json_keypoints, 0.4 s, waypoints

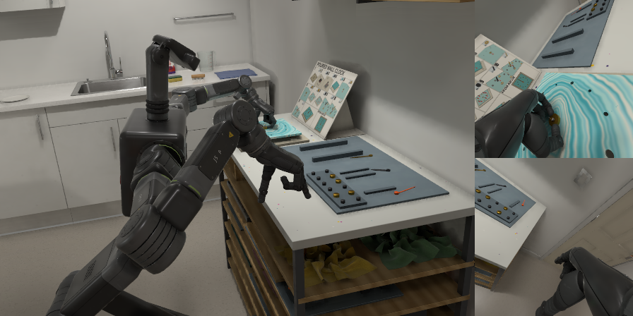R 340 -337 187, 0 0 -100, 100 0 0, 65, tips 15 -9 124, 15 99 126, 7 44 74, -10 40 66, -21 39 60. L 429 652 37, 0 0 -100, -87 49 -1, 10, tips 17 -29 107, 18 -63 108, 7 -45 62, -10 -42 56, -22 -42 51. Base. Camera 181 -1267 645, 6 93 -36, 99 -9 -7
{"right": {"points": [339.9, -337.7, 307.0, 297.1, -337.1, 187.1, 382.0, -337.1, 186.8], "thumb": [15.4, -8.8, 124.1], "index": [15.0, 98.5, 125.9], "middle": [6.5, 43.6, 74.4], "ring": [-9.6, 40.3, 65.7], "little": [-21.4, 39.3, 59.6]}, "left": {"points": [428.6, 652.6, 156.9, 416.2, 659.5, 36.8, 442.1, 645.0, 37.0], "thumb": [17.2, -29.5, 106.7], "index": [17.6, -63.2, 108.3], "middle": [6.6, -45.2, 62.3], "ring": [-10.4, -42.1, 55.8], "little": [-22.0, -41.9, 50.8]}, "base": [0.0, 0.0, 0.000]}

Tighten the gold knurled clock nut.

{"right": {"points": [339.4, -337.6, 306.3, 296.8, -337.1, 186.4, 381.4, -337.0, 186.2], "thumb": [15.3, -8.9, 124.3], "index": [14.9, 102.5, 125.0], "middle": [6.6, 43.7, 73.7], "ring": [-9.7, 40.3, 65.1], "little": [-21.2, 39.4, 59.6]}, "left": {"points": [428.6, 652.3, 156.4, 421.4, 657.6, 36.3, 437.6, 645.9, 36.5], "thumb": [18.7, -39.8, 102.3], "index": [19.7, -52.5, 103.2], "middle": [6.6, -45.3, 62.2], "ring": [-10.6, -42.3, 55.7], "little": [-21.4, -41.5, 51.1]}, "base": [0.0, -0.1, 0.000]}
